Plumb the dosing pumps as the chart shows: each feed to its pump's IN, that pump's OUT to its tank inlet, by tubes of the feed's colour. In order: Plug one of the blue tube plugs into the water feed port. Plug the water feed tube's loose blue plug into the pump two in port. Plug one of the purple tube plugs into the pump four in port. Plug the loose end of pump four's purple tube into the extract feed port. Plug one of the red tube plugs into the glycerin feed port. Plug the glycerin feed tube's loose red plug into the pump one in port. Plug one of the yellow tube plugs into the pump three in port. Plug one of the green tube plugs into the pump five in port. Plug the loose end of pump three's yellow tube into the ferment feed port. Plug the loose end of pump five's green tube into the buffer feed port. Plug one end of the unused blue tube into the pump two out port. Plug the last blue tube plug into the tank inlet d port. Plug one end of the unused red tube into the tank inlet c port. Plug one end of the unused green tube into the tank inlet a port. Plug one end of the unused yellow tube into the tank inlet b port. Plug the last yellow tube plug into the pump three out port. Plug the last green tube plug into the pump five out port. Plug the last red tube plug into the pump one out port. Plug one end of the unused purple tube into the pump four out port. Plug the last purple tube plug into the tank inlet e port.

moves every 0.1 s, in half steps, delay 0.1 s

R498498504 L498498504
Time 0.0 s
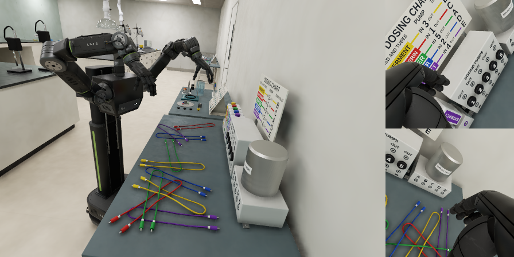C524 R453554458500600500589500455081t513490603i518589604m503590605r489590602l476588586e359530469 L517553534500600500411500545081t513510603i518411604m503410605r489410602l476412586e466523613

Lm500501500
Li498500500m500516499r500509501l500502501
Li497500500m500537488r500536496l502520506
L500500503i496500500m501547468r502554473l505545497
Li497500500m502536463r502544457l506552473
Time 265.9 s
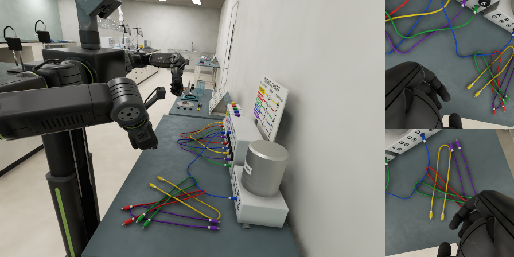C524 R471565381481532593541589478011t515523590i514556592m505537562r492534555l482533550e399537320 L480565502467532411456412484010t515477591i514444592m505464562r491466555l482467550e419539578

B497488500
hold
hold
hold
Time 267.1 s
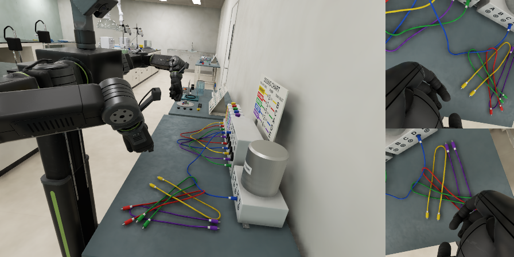C524 R470565378481532593541588478011t515523590i514556592m505537562r492534555l482533550e397537314 L481569491464534413453413485010t515477591i514444592m505464562r491466555l482467550e423537572

L520556383510536476500
L518554387509536474500e629476447
L514554392507536473500e624480436
L510552397506536471500
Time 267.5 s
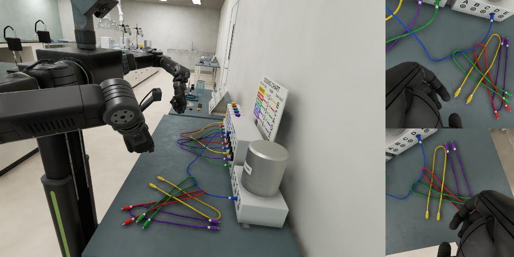C524 R470565378481532593541588478011t515523590i514556592m505537562r492534555l482533550e397537314 L484579471452544424440421492010t515477591i514444592m505464562r491466555l482467550e444532566

L507552399506536471500
L505550400506536471500
L505552403505536469500
L502552406504538470500
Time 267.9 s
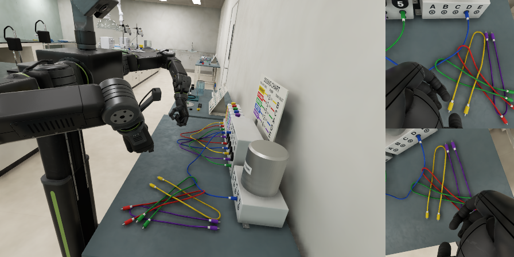C524 R470565378481532593541588478011t515523590i514556592m505537562r492534555l482533550e397538314 L486589455445556437427432503010t515477591i514444592m505464562r491466555l482467550e464531554

L498552408502536469500e576510407
L494552409501536470500
L492552410500536468500
L489552412498536470500
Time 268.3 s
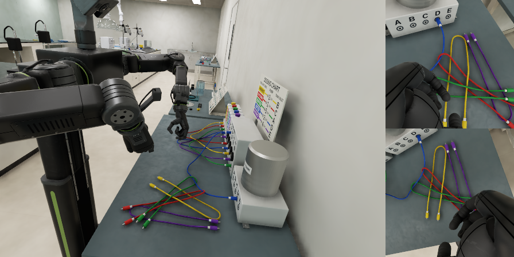C524 R470565378481532593541588478011t515523590i514556592m505537562r492534555l482533550e397537314 L486598439443566451419445520010t515477591i514444592m505464562r491466555l482467550e477533538

L486554414498536470500
L481556415497536468500
L477558416495536469500
L472558417492534469500
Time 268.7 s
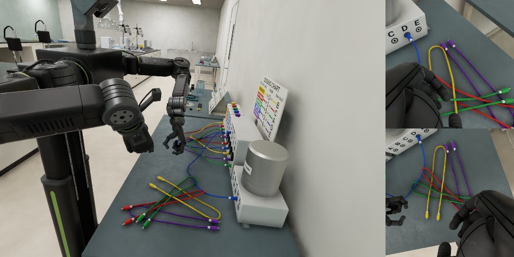C524 R470565378481532593541588478011t515523590i514556592m505537562r492534555l482533550e397537314 L484608424446576463417460538010t515477591i514444592m505464562r491466555l482467550e485538523

L469562419492534469500
L465564420490534468500
L461568417488534469500
L455572416488534469500
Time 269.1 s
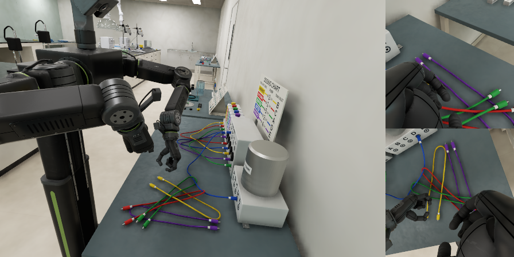C524 R470565378481532593541588478011t515523590i514556592m505537562r492534555l482533550e397537314 L479619410453583469421476557010t515477591i514444592m505464562r491466555l482467550e488548509

L449578418486534470500e478596427
L444584422485532472500e461614439
L442588426486530473500e444630449
L447584439490520483500e438620458
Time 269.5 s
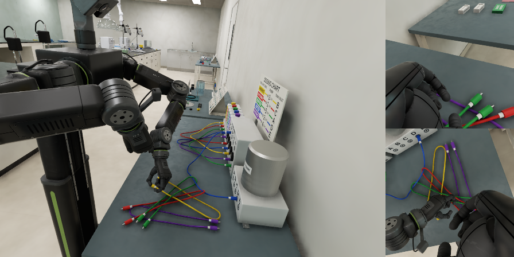C524 R470565377481532593541588478011t515523590i514556592m505537562r492534555l482533550e397537314 L471633396461588472432493573010t515477591i514444592m505464562r491466555l482467550e485563496

L458572454495510489500e444594463
L470556472
L478542483
L487524492
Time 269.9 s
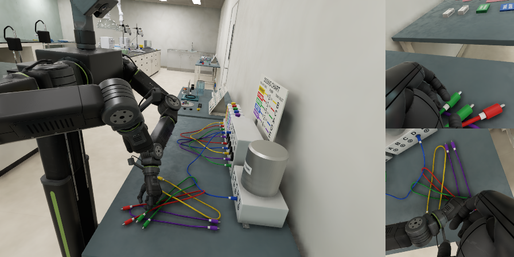C524 R470565378481532593541588478011t515523590i514556592m505537562r492534555l482533550e397537314 L464645388465589472437500578010t515477591i514444592m505464562r491466555l482467550e476580490

hold
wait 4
L500498503
L501498504
hold
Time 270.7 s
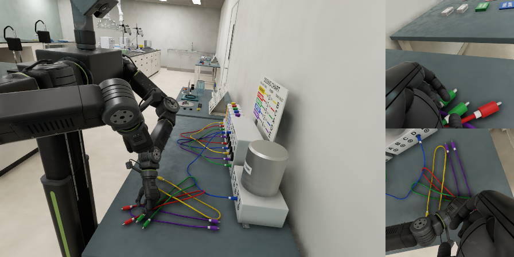C524 R470565378481532593541588478011t515523590i514556592m505537562r492534555l482533550e397537314 L463647387465589471437500577010t515477591i514444592m505464562r491466555l482467550e474583488

hold
hold
L490506497500500497500t500498500i501503500
L483514490504500495500t500499499i501502499
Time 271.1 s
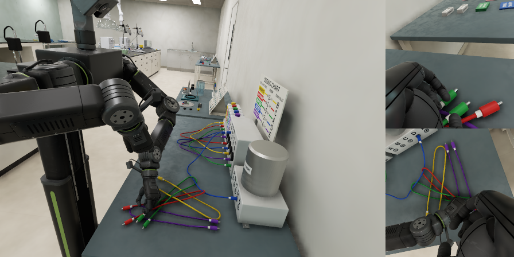C524 R470565378481532593541588478011t515523590i514556592m505537562r492534555l482533550e397537314 L464647387465589471437500577010t515477591i514444592m505464562r491466555l482467550e474583488

L473522483507500490500t500495498i501506498m500500498r500500499l500500499
L468524479510498486500t500500499i500501500m500499500r500501500l501500500e470528465
L472526481511498487500t500497499i500504499m500500499r500500499l500500499e464534469
L475526486507498490500t500501501i500499501m500500501r500500501l500500501e464534477
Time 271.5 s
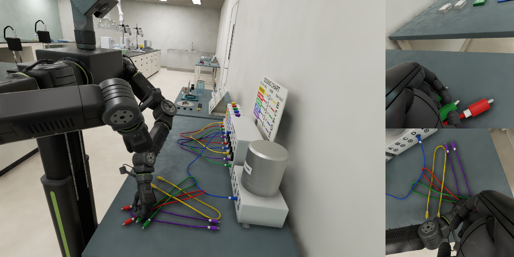C524 R470565378481532593541588478011t515523590i514556592m505537562r492534555l482533550e397537314 L460651384470592475436500577006t515474589i515448591m505463561r491466555l482467549e471586485

L484526492t500499500i500502499r501500500e468528486
L492524499t500500501i500501501r500500501e474524494
L497520502500500500500i500501500e479520498
L498514501t500496499i500504499m500500499r500500499l501500499e483518500
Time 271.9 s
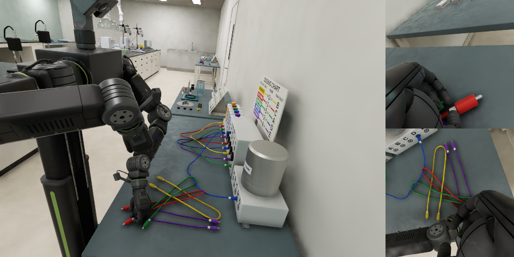C524 R470565378481532593541588478011t515523590i514556592m505537562r492534555l482533550e397537314 L458655383474594478436500577004t515473590i515450591m505464562r492466555l482467550e466591482

Lt501491496i502509496m500500497r500500498l501500498
Lt501491496i502509496r500500498
Lm500500497r500500498l501500498
L498506504t500493498i500505498m500500497r500500498l501500498e488510504
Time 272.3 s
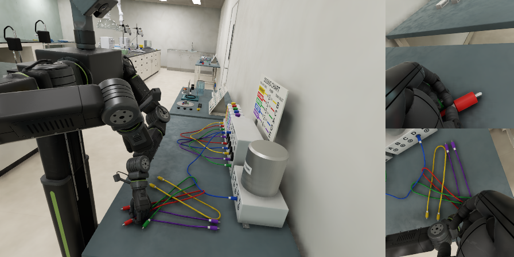C524 R470565378481532593541588478011t515523590i514556592m505537562r492534555l482533550e397537314 L458656382474594478436500577000t515469588i517455589m505464559r492466552l482467548e464593482

Lt500493497i500506497r500499498e483514504
Lt501491496i501507496m500500497r500499498l500500498
L499508506t501490495i502509495r500499498l500500498e485516506
L499506506m500500498r500499498e485516506
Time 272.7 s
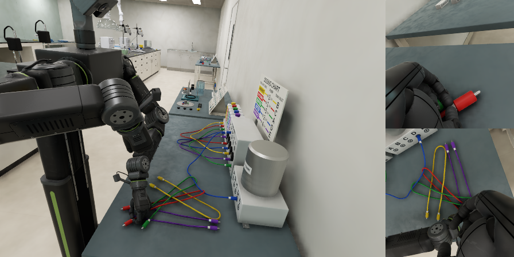C524 R470565378481532593541588478011t515523590i514556592m505537562r492534555l482533550e397537314 L458656382474594478436500577000t515468589i517455590m505464556r492465549l483467546e462594482

L498498504m500499498r500499498l500499498
L499490506t501490495i502510495
L498476504
L500460503t501489494m500499499l500499499
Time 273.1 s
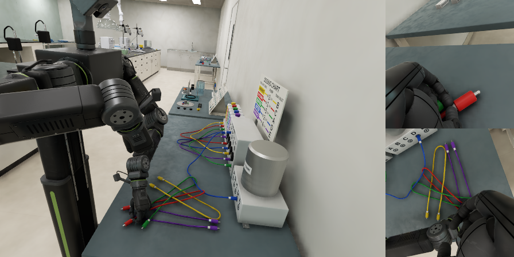C524 R470565378481532593541588478011t515523590i514556592m505537562r492534555l482533550e397537314 L458655383474594478436500577000t515468590i516455591m505463554r492464547l482466544e461596483

L498434501t501492496i501507496
L500418503t501495498i501505498
L497420502
L497436502t501493497i501506497
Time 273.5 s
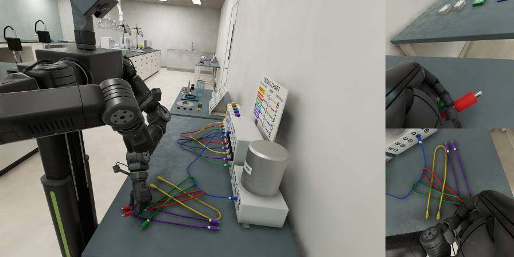C524 R470565378481532593541588478011t515523590i514556592m505537562r492534555l482533550e397537314 L458645383474594477436500577000t515468590i516455591m505462553r492464547l482465543e464593485

L497448502t501491496i501507496
L498456501t501490495i502508495
L498468501t501489494i502510494
Lt502488493i503511493
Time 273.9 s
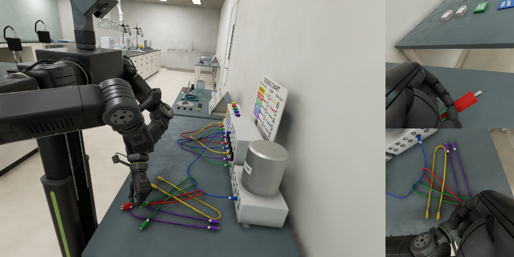C524 R470565378481532593541588478011t515523590i514556592m505537562r492534555l482533550e397537314 L458636383473594478436500577000t514468591i516455592m505462553r492464547l482465543e468590485

Lt502487492i503512492
hold
hold
L497512502
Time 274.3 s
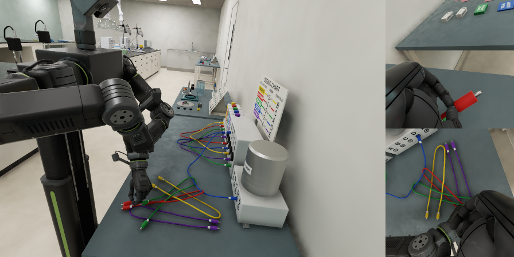C524 R470565378481532593541588478011t515523590i514556592m505537562r492534555l482533550e397537314 L458635383473594478436500577000t514468591i516455592m505462553r492464547l482465543e468589485

L497528502
L498548504
L500560503
L500568503
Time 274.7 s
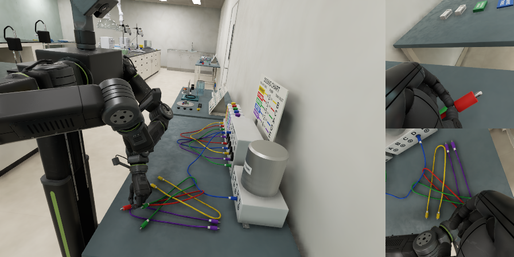C524 R470565378481532593541588478011t515523590i514556592m505537562r492534555l482533550e397537314 L458640383473594478436500577000t514468591i516455592m505462553r492464547l482465543e467590485

L498568501t501488493i502511493
L498562504t502487492i503512492
L498550504
L498538504t501489494i502510494
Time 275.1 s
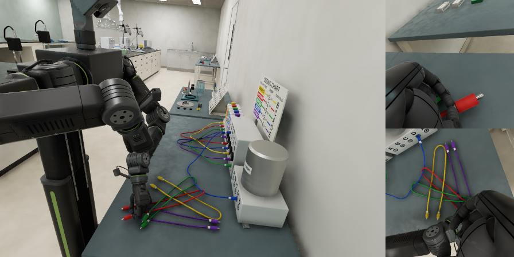C524 R470565378481532593541588478011t515523590i514556592m505537562r492534555l482533550e397537314 L458652383473594478436500577000t515468591i516455592m505462553r492464547l482465543e463594484

L500526503t501491495i502508495
Lt501495496i501504496m500500501r500501501l500500501
Lt500503499i499495499m500502504r500502503l500501503
Lt500509501i499490500m500501506r500501505l500501504
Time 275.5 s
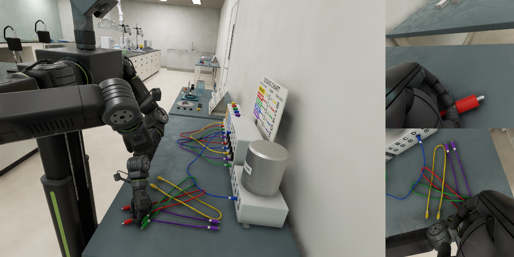C524 R470565378481532593541588478011t515523590i514556592m505537562r492534555l482533550e397537314 L458656383473594478436500577000t515468590i516455592m505462553r492465548l482465543e461595484

Lt500510502i499489501m500501508r500501504
Lt500510501r500500503
Lt500505499m500500504r500500502l500500501
Lt500501499r500500503l500500501
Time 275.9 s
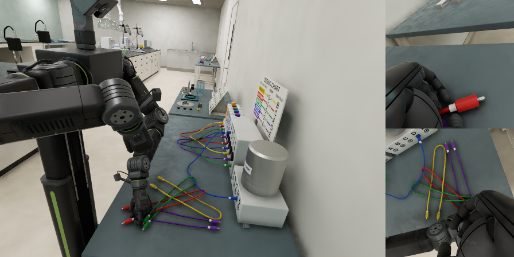C524 R470565378481532593541588478011t515523590i514556592m505537562r492534555l482533550e397537314 L458656383473594478436500577012t514478591i515444592m505463561r492466552l482466547e461595484

Lt500498500r500500504l500500501
Lt500498500i500501500l501501503
L498496501r500500503l501501502
L500488503r500500501e500500503
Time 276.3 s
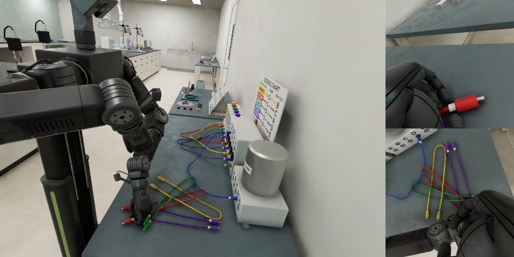C524 R470565378481532593541588478011t515523590i514556592m505537562r492534555l482533550e397537314 L458656383473594478436500577011t514477591i515444592m505463563r492466556l482467549e461595484

L502476506497500502500e504498509
L509466513493500507500r500500499
L520460520491500511500
L526464523491500511500r500500499
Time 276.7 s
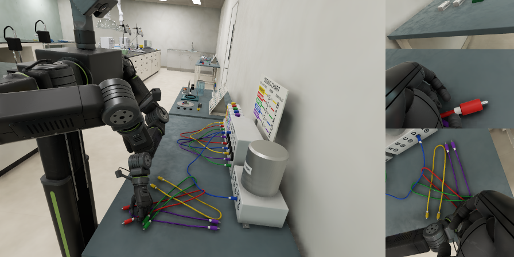C524 R470565378481532593541588478011t515523590i514556592m505537562r492534555l482533550e397537314 L459652384471593476436500577010t514477591i515445592m505463563r492466557l482467550e462595485

L526474523493500510500
L521482519
L513490515
L507494510498500501500
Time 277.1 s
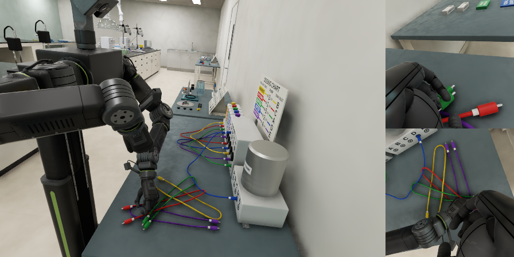C524 R470565378481532593541588478011t515523590i514556592m505537562r492534555l482533550e397537314 L463647387466590472436500577010t514477590i515445592m505463563r492466556l482467550e466592491

hold
hold
hold
L491506494502506496500
L483512483504512492500
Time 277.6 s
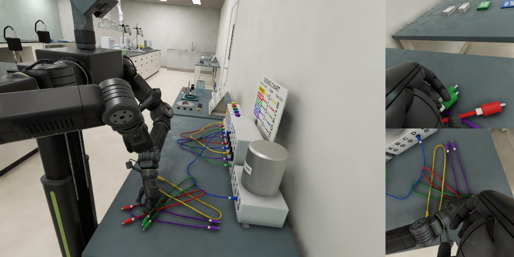C524 R470565378481532593541588478011t515523590i514556592m505537562r492534555l482533550e397537314 L464647388466590472436500577010t514477590i515445592m505463563r492466556l482467550e467591492

L475520476508520487500
L474522474511524485500
L475524476510522486500e492498454
L480526480507516490500e479512463
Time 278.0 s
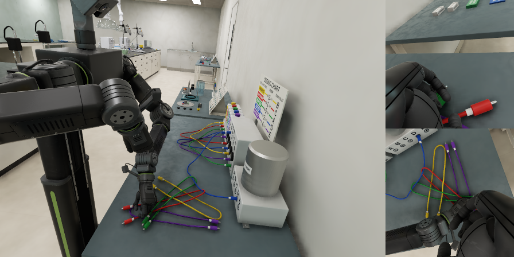C524 R470565378481532593541588478011t515523590i514556592m505537562r492534555l482533550e397537314 L461650384469593478444500583010t514477590i515445592m505463563r492466556l482467550e468590486

L486526488e474520477
L494524495e476520487
L497520500e479518495
L498514501e482516498
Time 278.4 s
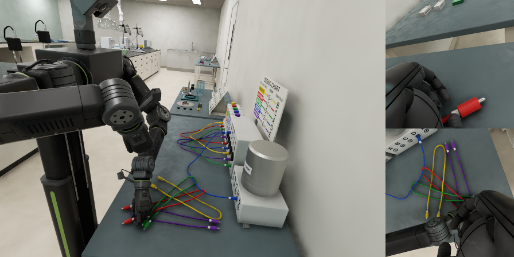C524 R470565378481532593541588478011t515523590i514556592m505537562r492534555l482533550e397537314 L458655382472595484450500586010t514477590i515445592m505463563r492466556l482467550e464592481

Le487510499
L497508502500500500500
Lt500495500i500506500
Le492508499
